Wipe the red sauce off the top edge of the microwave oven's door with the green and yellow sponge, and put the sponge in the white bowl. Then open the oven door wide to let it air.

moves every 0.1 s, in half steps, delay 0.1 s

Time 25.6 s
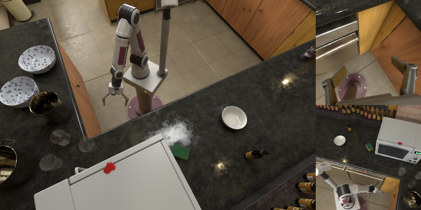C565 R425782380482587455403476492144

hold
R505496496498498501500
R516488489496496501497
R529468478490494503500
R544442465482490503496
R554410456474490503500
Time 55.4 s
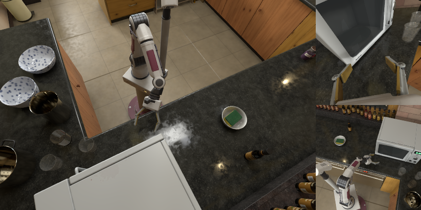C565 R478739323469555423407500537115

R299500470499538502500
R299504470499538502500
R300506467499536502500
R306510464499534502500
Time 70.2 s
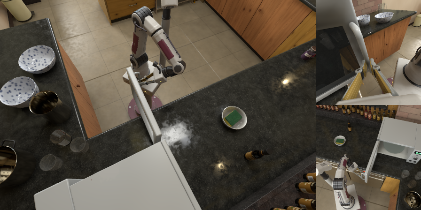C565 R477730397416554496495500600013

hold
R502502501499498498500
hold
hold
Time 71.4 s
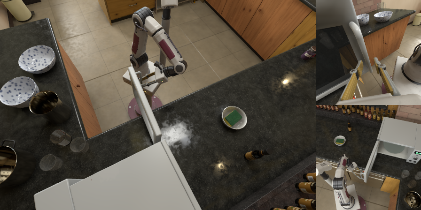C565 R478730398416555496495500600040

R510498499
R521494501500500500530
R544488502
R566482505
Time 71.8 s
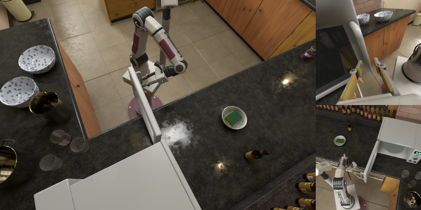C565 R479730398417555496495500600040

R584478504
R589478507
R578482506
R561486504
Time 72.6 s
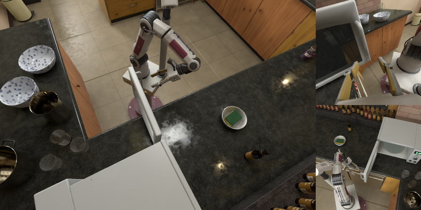C565 R497725399416555496495500600070

hold
hold
hold
hold
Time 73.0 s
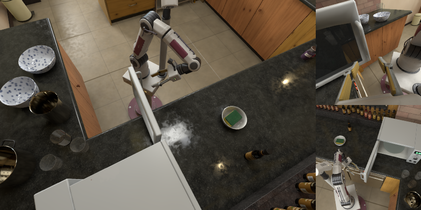C565 R497725399416555496495500600070

hold
hold
hold
hold
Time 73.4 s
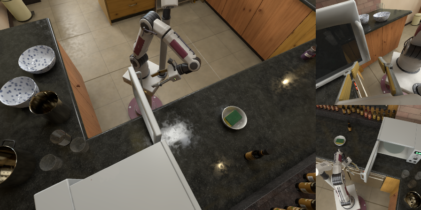C565 R497725399416555496495500600070

hold
hold
hold
hold
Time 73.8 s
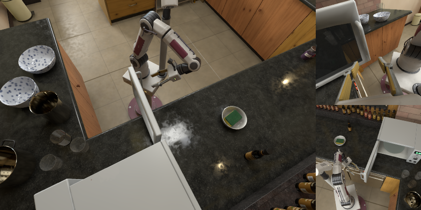C565 R497725399416555496495500600070

hold
hold
hold
hold
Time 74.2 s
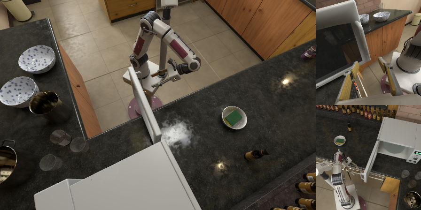C565 R497725399416555496495500600070

done
